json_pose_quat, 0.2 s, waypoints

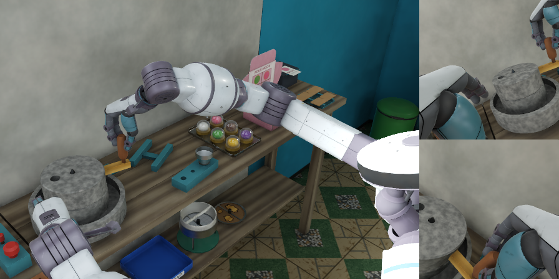R 933 -44 1004, 6 1 -100, 95 -31 5, 18, tips 22 39 153, 30 80 154, 6 75 154. L 901 292 971, 22 -37 -90, -79 47 -38, 119, tips 21 14 152, 29 -130 153, 6 -130 155. Base. Camera 359 891 1722, 27 -79 -55, -94 -34 2
{"right": {"position": [0.933, -0.044, 1.004], "rotation": [0.012, 0.808, 0.588, 0.028], "gripper": 0.018, "thumb": [0.022, 0.039, 0.153], "index": [0.030, 0.080, 0.154], "middle": [0.006, 0.075, 0.154]}, "left": {"position": [0.901, 0.292, 0.971], "rotation": [0.007, -0.464, 0.858, -0.220], "gripper": 0.119, "thumb": [0.021, 0.014, 0.152], "index": [0.029, -0.130, 0.153], "middle": [0.006, -0.130, 0.155]}, "base": [0.000, 0.000, 0.000]}

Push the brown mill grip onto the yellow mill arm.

{"right": {"position": [0.933, -0.044, 0.996], "gripper": 0.004, "thumb": [0.024, 0.057, 0.148], "index": [0.029, 0.068, 0.151], "middle": [0.006, 0.070, 0.153]}, "left": {"index": [0.030, -0.130, 0.153], "middle": [0.005, -0.130, 0.155]}}
